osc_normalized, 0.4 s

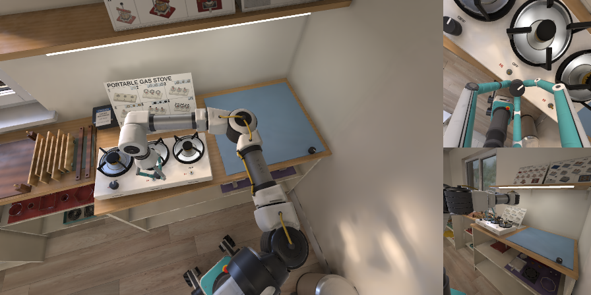R 575 -49 918, -1 -1 -100, -31 -95 1, 28, tips 0 -20 198, 17 11 199, -17 11 199. Base. Head -39 60. Camera 133 -48 1767, 38 -31 -87, -63 -77 0

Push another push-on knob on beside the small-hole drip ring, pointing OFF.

[0.052, 0.088, 0.007, 0.001, -0.010, 0.124, 0.84, 0.000, 0.000, 0.000, 0.000, 0.000, 0.000, 0.000, 0.000, 0.000, 0.000, 0.000, 0.000, 0.000, 0.000]
